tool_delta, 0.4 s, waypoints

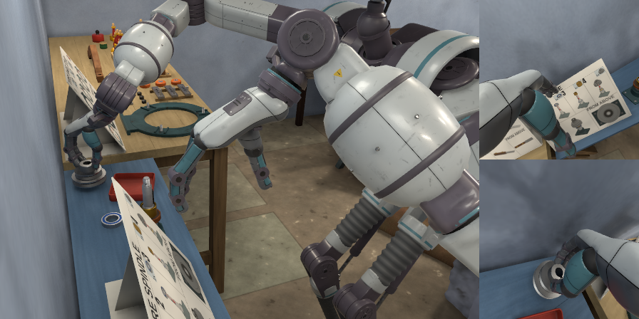R -416 625 1091, 1 100 1, -92 0 40, 35, tips 22 29 153, 33 85 155, 9 85 154. L -11 370 576, 0 100 0, 92 0 39, 119, tips 22 14 152, 30 -130 154, 6 -130 154. Base. Camera 703, 2 48 88, 100 -4 0

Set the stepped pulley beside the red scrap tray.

R500499517500500500487t500502500i500499500m500499500 L499501500 B500500500
